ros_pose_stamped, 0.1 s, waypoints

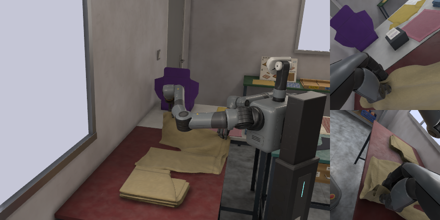R 336 72 128, 1 0 -100, -34 94 0, 1, tips 16 41 122, 25 59 124, 6 58 124, -13 54 122. L 670 229 187, 0 0 -100, -69 72 0, 0, tips 17 -38 122, 24 -55 124, 6 -56 124, -13 -49 121. Base. Camera -1009 1418 911, 79 -53 -32, -55 -84 3
right_pose: {position: {x: 0.3357, y: 0.0724, z: 0.1284}, orientation: {x: -0.171, y: 0.985, z: 0.000, w: 0.003}}
right_gripper: {position: 0.0011}
right_thumb: {thumb_x: 0.0165, thumb_y: 0.0408, thumb_z: 0.1215}
right_index: {index_x: 0.0246, index_y: 0.0588, index_z: 0.1242}
right_middle: {middle_x: 0.0056, middle_y: 0.0580, middle_z: 0.1240}
right_ring: {ring_x: -0.0131, ring_y: 0.0535, ring_z: 0.1216}
left_pose: {position: {x: 0.6699, y: 0.2293, z: 0.1869}, orientation: {x: -0.371, y: 0.929, z: -0.002, w: 0.000}}
left_gripper: {position: 0.0001}
left_thumb: {thumb_x: 0.0168, thumb_y: -0.0384, thumb_z: 0.1219}
left_index: {index_x: 0.0242, index_y: -0.0546, index_z: 0.1245}
left_middle: {middle_x: 0.0056, middle_y: -0.0555, middle_z: 0.1245}
left_ring: {ring_x: -0.0128, ring_y: -0.0494, ring_z: 0.1215}
base: {forward: 0.0000, left: 0.0000, turn_left: 0.000}

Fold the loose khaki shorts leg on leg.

right_pose: {position: {x: 0.3349, y: 0.0717, z: 0.1289}, orientation: {x: -0.176, y: 0.984, z: 0.000, w: 0.004}}
right_gripper: {position: 0.0000}
right_thumb: {thumb_x: 0.0209, thumb_y: 0.0645, thumb_z: 0.1104}
right_index: {index_x: 0.0236, index_y: 0.0417, index_z: 0.1170}
right_middle: {middle_x: 0.0056, middle_y: 0.0493, middle_z: 0.1200}
right_ring: {ring_x: -0.0133, ring_y: 0.0529, ring_z: 0.1213}
left_pose: {position: {x: 0.6704, y: 0.2292, z: 0.1880}, orientation: {x: -0.374, y: 0.927, z: -0.002, w: 0.001}}
left_gripper: {position: 0.0000}
left_thumb: {thumb_x: 0.0208, thumb_y: -0.0647, thumb_z: 0.1097}
left_index: {index_x: 0.0232, index_y: -0.0369, index_z: 0.1164}
left_middle: {middle_x: 0.0056, middle_y: -0.0470, middle_z: 0.1201}
left_ring: {ring_x: -0.0129, ring_y: -0.0489, ring_z: 0.1213}
base: {forward: 0.0000, left: 0.0000, turn_left: 0.048}
